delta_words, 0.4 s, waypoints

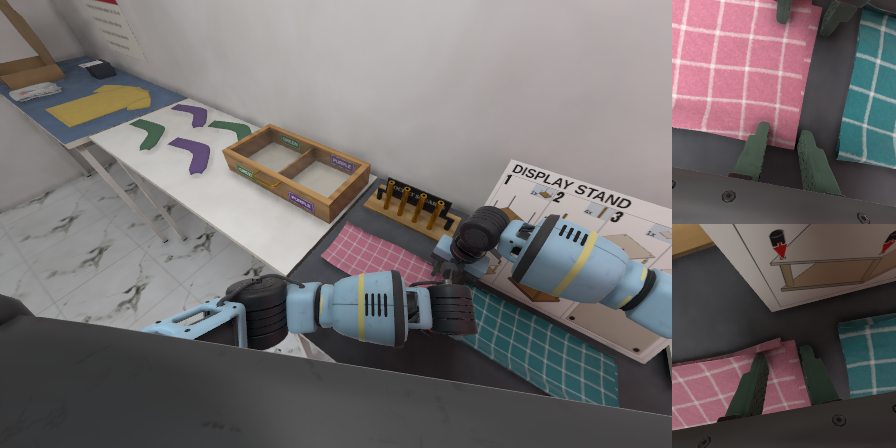R 285 575 304, -4 100 3, 80 5 -60, 34. L 216 573 203, 17 94 30, 81 4 -58, 31. Base. Head 8 50. Camera 1389, 0 76 64, 100 0 0

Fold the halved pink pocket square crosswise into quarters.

R left 5 down 2 away 4 tipleft 1 close 19 L left 6 down 4 away 5 ccw 1 tipleft 1 close 16 B500500500 E497495
